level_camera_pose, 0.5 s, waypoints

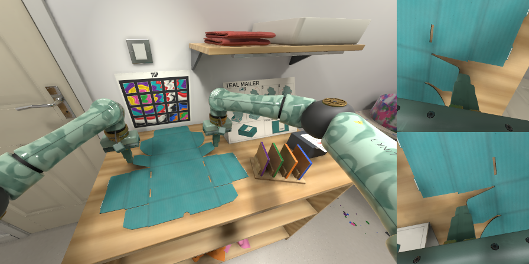R 78 396 453, 1 100 1, -97 1 -26, 0. L -272 397 361, 0 100 1, -96 0 -27, 0. Base. Head -15 36. Camera 445, 0 59 81, 100 0 0
R520599363501600501403501474000 L432599340500600501404500473000 B500500500 E500500

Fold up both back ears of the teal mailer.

R523606364487599497404486474000 L429606339528596508408530475000
